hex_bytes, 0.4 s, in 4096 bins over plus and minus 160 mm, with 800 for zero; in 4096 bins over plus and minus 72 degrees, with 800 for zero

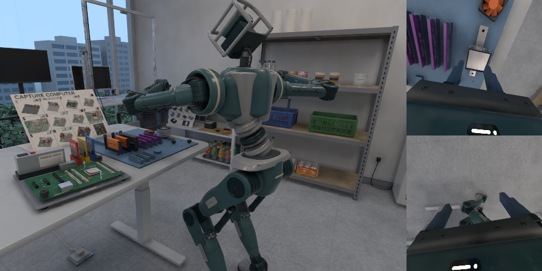R 475 245 1465, -1 100 0, 91 1 -40, 110. L -223 307 1303, 0 100 0, 57 0 82, 46. Base. Camera 413, 1 28 96, 100 -3 0

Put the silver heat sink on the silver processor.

8008008008008008000008228788127FD8077F2943800800800
